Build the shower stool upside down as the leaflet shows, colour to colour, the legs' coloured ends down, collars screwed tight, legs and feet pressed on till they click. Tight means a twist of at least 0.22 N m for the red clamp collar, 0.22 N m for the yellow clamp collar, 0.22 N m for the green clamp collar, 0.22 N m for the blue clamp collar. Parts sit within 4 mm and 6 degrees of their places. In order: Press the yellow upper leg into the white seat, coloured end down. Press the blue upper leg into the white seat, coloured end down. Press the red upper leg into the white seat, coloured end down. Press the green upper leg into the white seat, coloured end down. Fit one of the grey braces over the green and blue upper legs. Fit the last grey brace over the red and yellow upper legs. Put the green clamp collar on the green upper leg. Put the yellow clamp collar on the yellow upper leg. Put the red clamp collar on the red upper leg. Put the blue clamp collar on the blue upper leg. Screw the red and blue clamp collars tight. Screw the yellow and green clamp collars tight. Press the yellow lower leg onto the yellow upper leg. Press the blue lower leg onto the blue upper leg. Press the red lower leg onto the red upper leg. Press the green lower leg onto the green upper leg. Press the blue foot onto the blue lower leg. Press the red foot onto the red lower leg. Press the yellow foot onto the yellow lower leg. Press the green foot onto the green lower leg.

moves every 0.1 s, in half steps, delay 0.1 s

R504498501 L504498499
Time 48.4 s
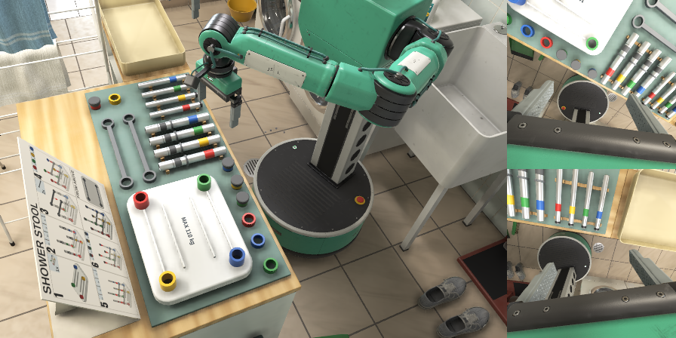C551 R465691554501600501432500573110e485627644 L494695447500600499432500573110e584652423

B502503499
B509511495
R503498497 B518521489
L503502492 B526531484
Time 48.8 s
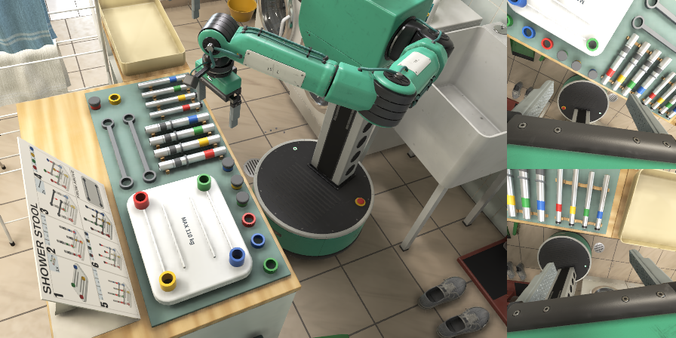C551 R465691553501600500432501574110e485627642 L494694446500600499432501574110e584652421

B533540480
B538546477
B541549475
B542549475
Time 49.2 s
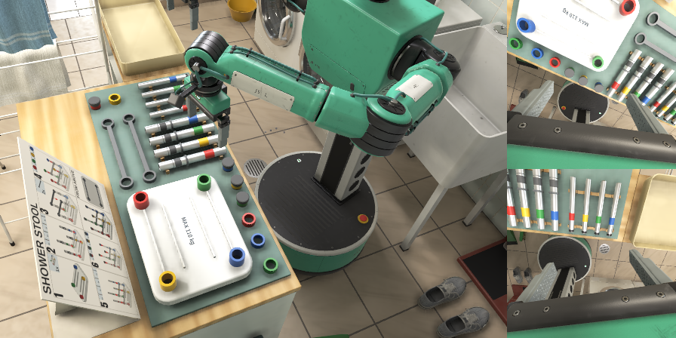C551 R466691538501600501437500577110e491626628 L488695429500600500437500578110e577653402

B540547476
B536543478
B530536482
B524528486
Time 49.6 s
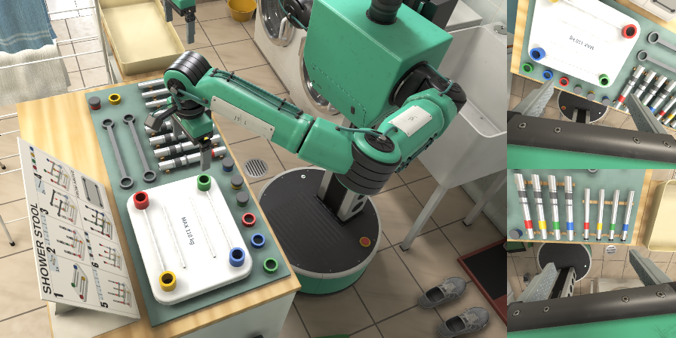C551 R465691522501600501442500582110e497627611 L480695413500600500442500582110e567652379

B515518491
hold
hold
hold
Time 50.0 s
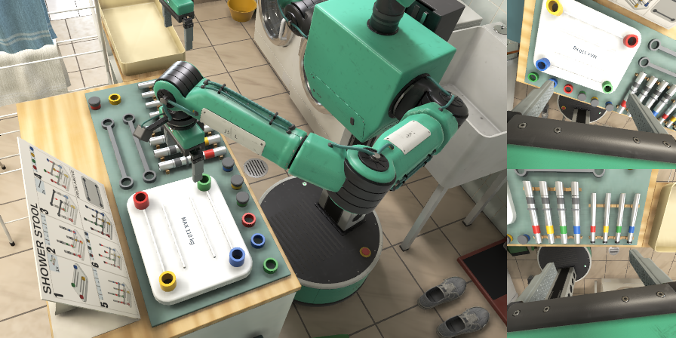C551 R465691517501600501444500583110e499627604 L477695407500600500444500583110e562652370

hold
hold
hold
hold
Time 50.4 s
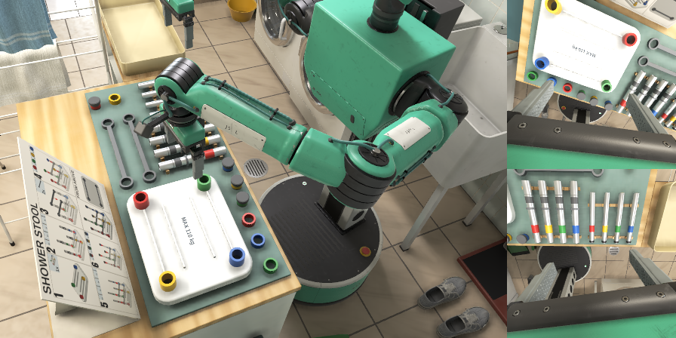C551 R465691518501600500444500583110e499627604 L477695408500600500444500583110e562652370

hold
hold
R503494499 L504494499
R503484499e496484494 L503486497e497490501
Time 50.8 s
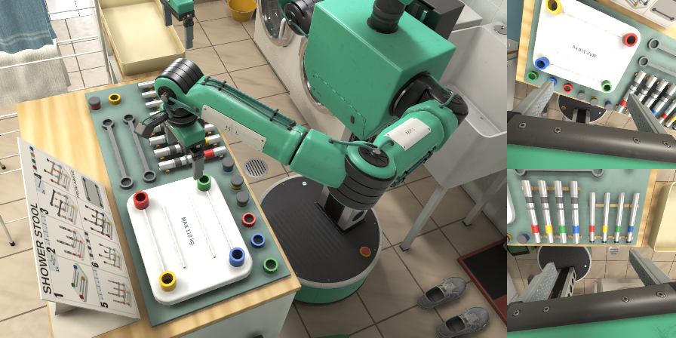C551 R465691518501600500444500583110e499627604 L477695408500600499444500583110e562652370

R503470499e496470494 L503472497e497474501
R504458499e497458495 L504458499e497462503
R504448499e499454496 L504448501e496458505
R504446499e499454496 L504446501e496456505
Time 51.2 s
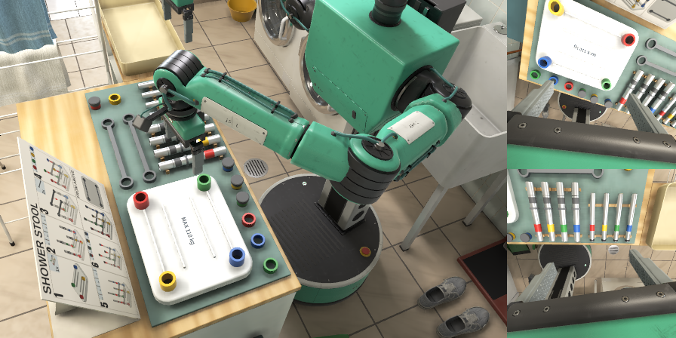C551 R465684518501600500444500583110e499622604 L477689408500600500444500583110e562647370

R503452499e497456495 L503452499e497458503
R502456501e497456495 L503458499e497462503
R503456499e497456495 L503458499e495462503
R504458499e495458496 L504458499e495462503
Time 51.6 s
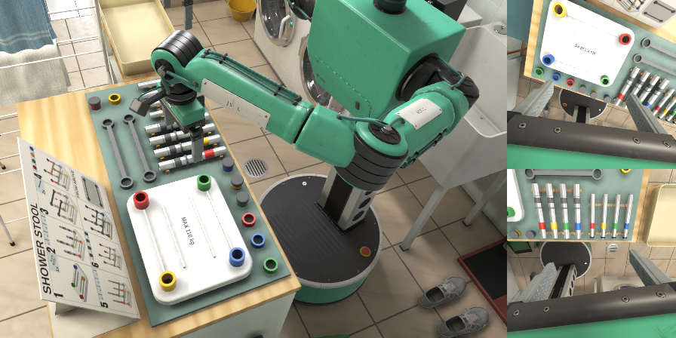C551 R465674518501600500444500583110e499613604 L477679408500600500444500583110e562638370

R504458499e495456496 L504458499e497460501
R504454501e497454495 L504454499e497458503
R504454501e497454495 L504456499e497460503
R504456499e496456494 L504456499e495460503
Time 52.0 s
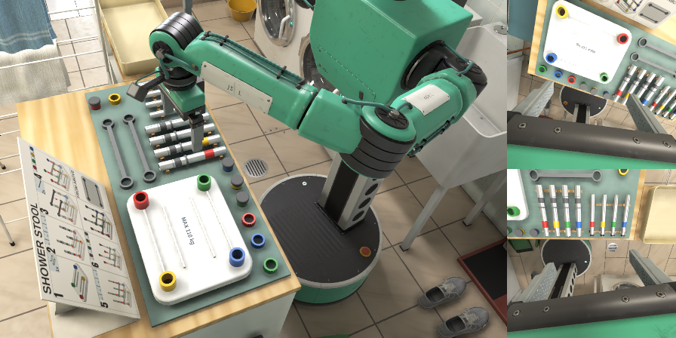C551 R465666518501600500444500583110e499604604 L477670408500600500444500583110e562629370

R503456499e496456494 L503456499e495460503
R503456499e496456494 L502456501e495460503
R504460499e496456494 L504462501e495462503
R504470499e493460496 L504470499e496466501
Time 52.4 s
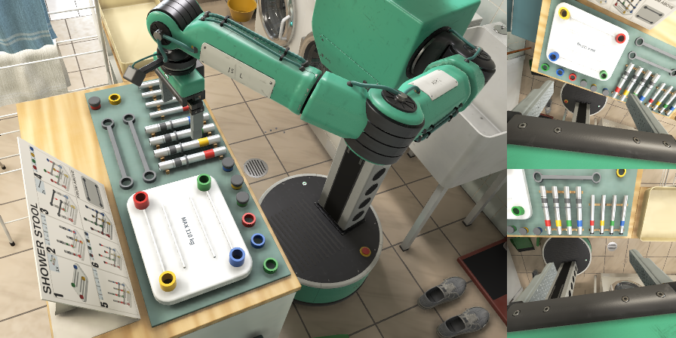C551 R465657518501600500444500583110e499595604 L477661408500600500444500583110e562621370

R504484499 L505484497
hold
hold
hold
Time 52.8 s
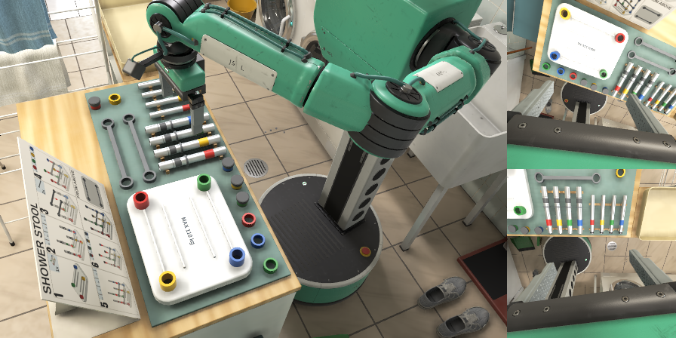C551 R465654518501600500444500583110e499590604 L477659408500600500444500583110e562616370

L504496501
hold
R504498501
R500498506498502499500
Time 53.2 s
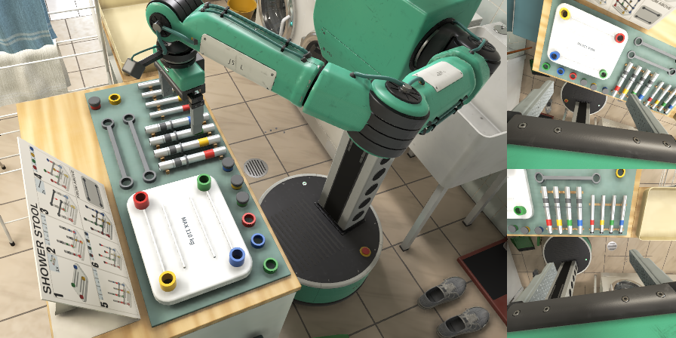C551 R465654518501600500444500583110e499590604 L477658408500600500444500583110e562616370

R496500513499506497500
R492504523497512497500e504512514
R490508530496516494500e508516522
R489510540492520491500e509526528
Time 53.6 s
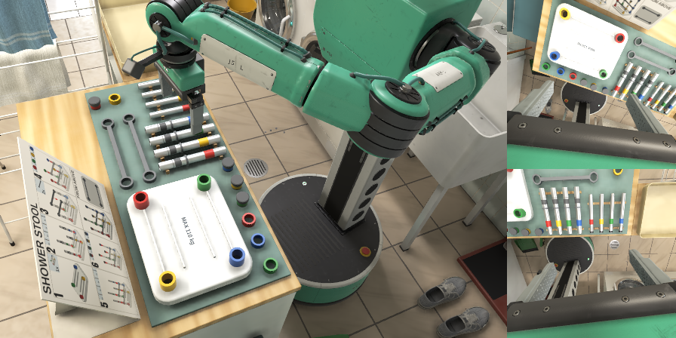C551 R463655521503600498449503586110e499592606 L477659408500600500444500583110e562616370

R487516546491522489500e509538535
R488524549490524486500e510546539
R487534551489526484500e508554539
R490540549489528482500e508562540
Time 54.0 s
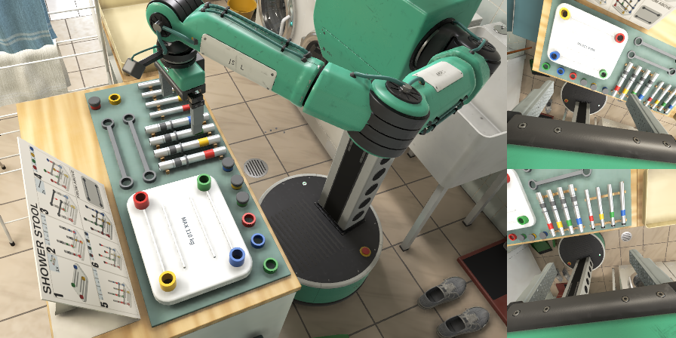C551 R460660531512599490464513592110e502601614 L477658408500600500444500583110e562616370

R493550546488526479500e504574537
R497560539487526477500
R503570528486524472500e496588526
R508578515487522468500e488594517
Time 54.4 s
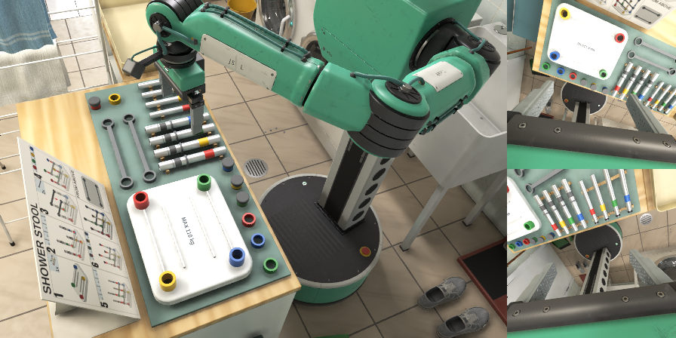C551 R458671539524594477485527595110e504617623 L477659408500600500444500583110e562616370

R513584500488516466500e479602506
R518590483488512466500e472614497
R522592467489508465500e467624485
R525590449492502466500e456620468
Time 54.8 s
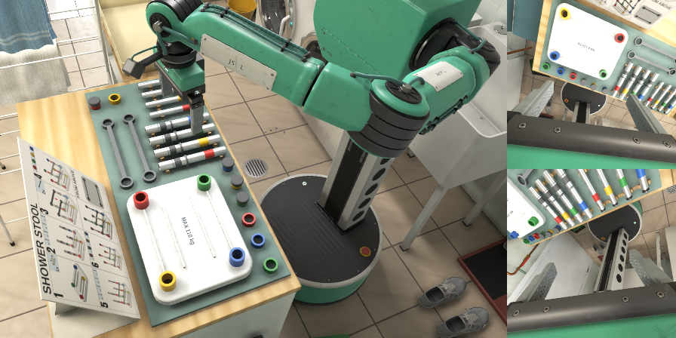C551 R460689538543583465504537593110e501636625 L477659408500600500444500583110e562616370

R528590435494498466500e452612454
R530586417497492472500e443604437
R533586408500486475500e437594422
R534576404503482480500e436574413
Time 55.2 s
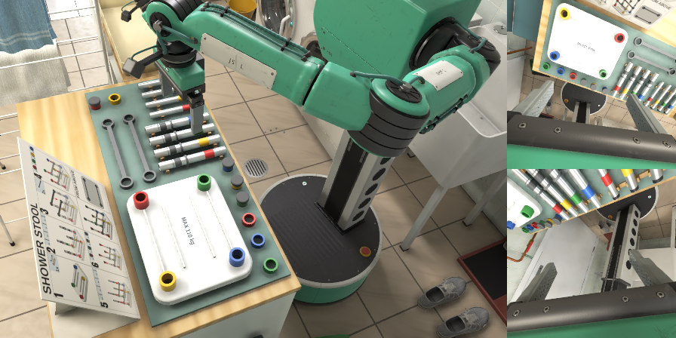C551 R465708524562570465509538592110e492658617 L477658408500600499444500583110e562616370

R536568405506480483500e437560405
R537560407509476486500e439546399
R538552411511474491500e439534391
R536544417514474496500e443516392
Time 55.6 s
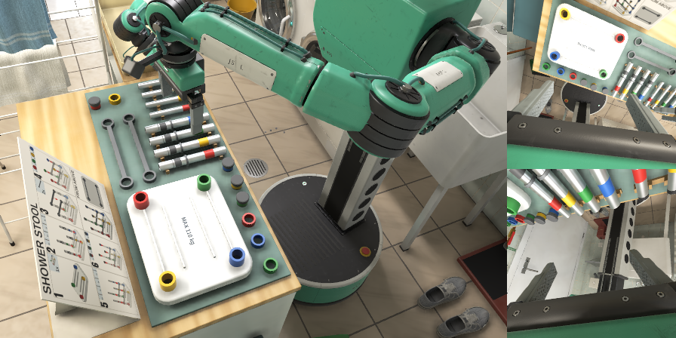C551 R472722504575563479499533594110e479671598 L477658408500600499444500583110e562616370

R533538427516476501500e449502394
R528530435518476504500e454494396
R523524444517476506500e460486400
R515520454516478508500e467482409
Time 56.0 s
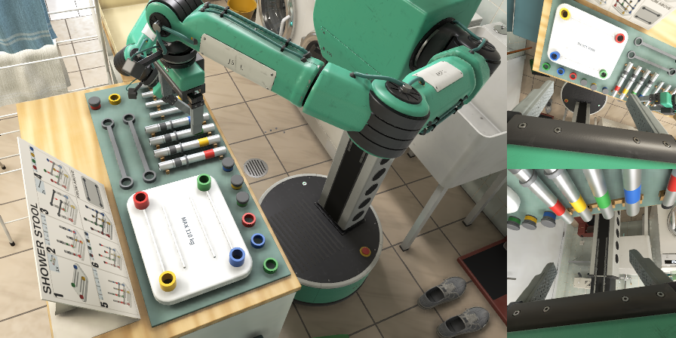C551 R477730489577564501481521596110e468672577 L477658408500600500444500583110e562616370

R510516463516482509500e473476417
R506510470515484511500e478474425
R504508476513486511500e482476433
R500504481511488510500e487478443
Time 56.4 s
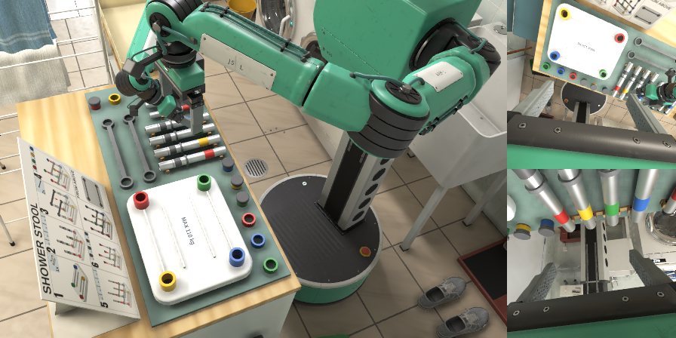C551 R479733482571568518468509594110e463667560 L477658408500600500444500583110e562616370

R500502487509490509500e491482453
R499500491506492506500e494484466
R502500494503496503500
R501498498501498503500
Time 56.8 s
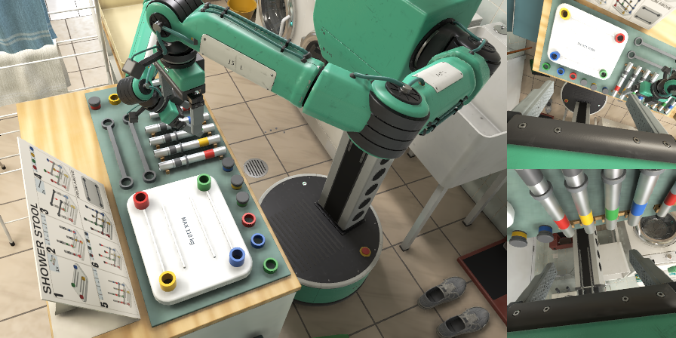C551 R478734480566570527461501592110e461663551 L477659408500600500444500583110e562616370

hold
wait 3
R504498499
R504496499
R504496499
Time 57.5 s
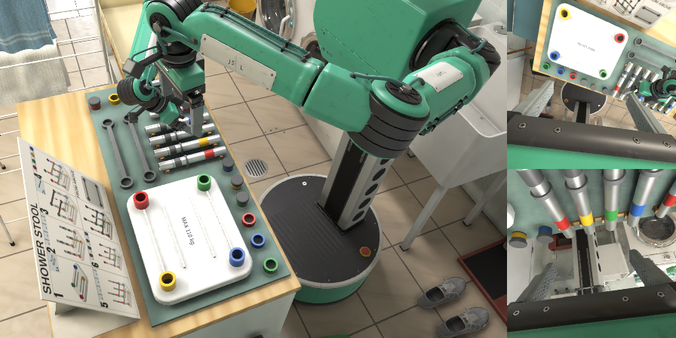C551 R478734480565571527461501592110e460663550 L477658408500600500444500583110e562616370

R504496499
hold
hold
R502508501500500500460
R502520501500500500460
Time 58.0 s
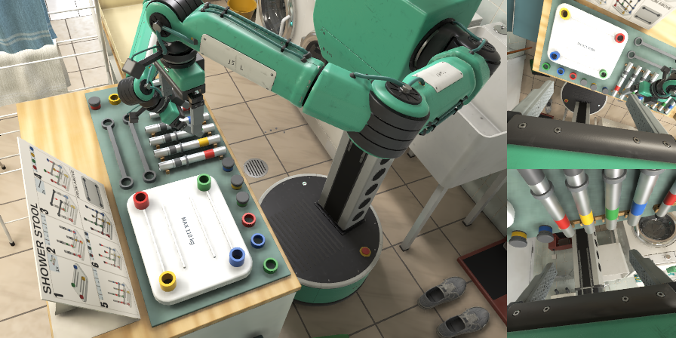C551 R478734479565571527461501592110e460663550 L477658408500600500444500583110e562616370

R504532501500500500460
R503540499502500501460
R502546501502500501469
R502546501
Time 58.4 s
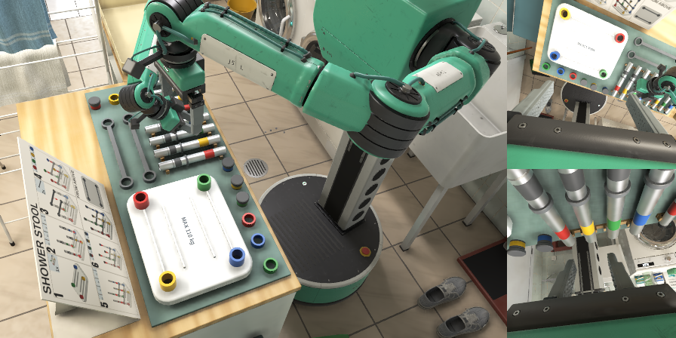C551 R478741479566570528461500592038e461666549 L477658408500600500444500583110e562616370

R504538501
R504526499
R502512501
hold
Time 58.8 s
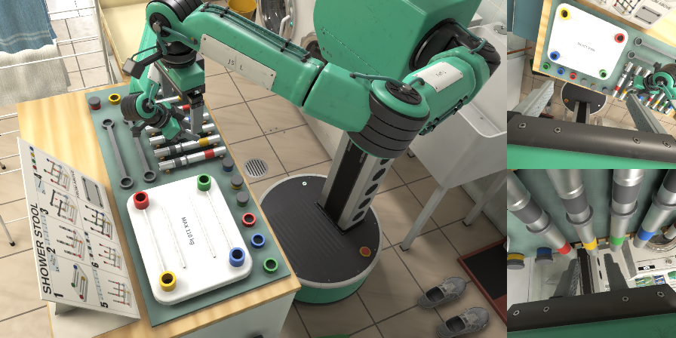C551 R478749479566570528461500592038e462670547 L477658408500600500444500583110e562616370

hold
hold
R501534496
R502566494497500501500e509532467
R503568497
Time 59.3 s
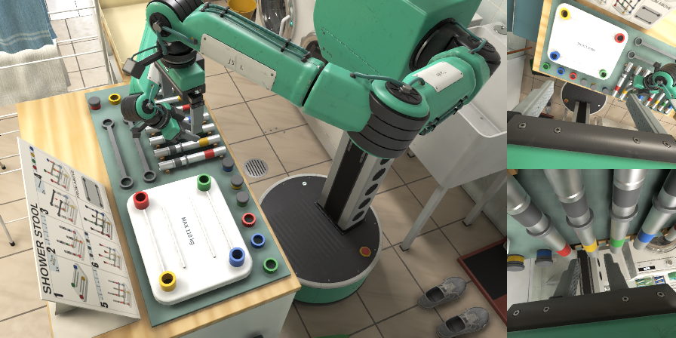C551 R478751479565570528461500592038e462672546 L477658408500600500444500583110e562616370

R501544498
R502522501
hold
R502498501
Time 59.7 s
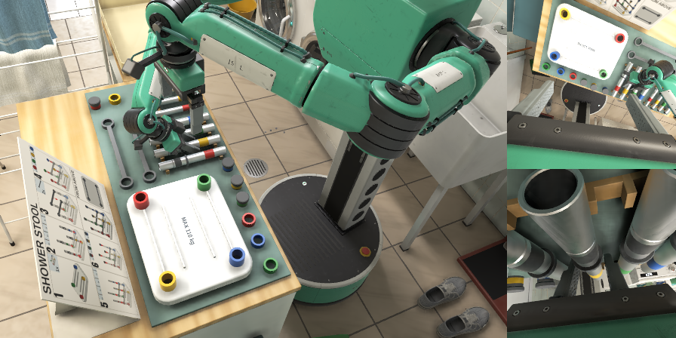C551 R478762479565571527461501592038e464677542 L477659408500600500444500583110e562616370

hold
hold
hold
R503498499500500500462
hold
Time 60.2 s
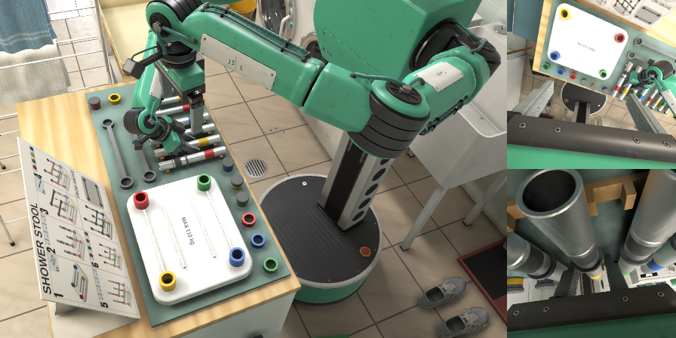C551 R478762479565571527461501592038e464677542 L477658408500600500444500583110e562616370

hold
hold
R500490500497496508500 L508500496500506500500
R493480496492490518500 L516500489500516500500
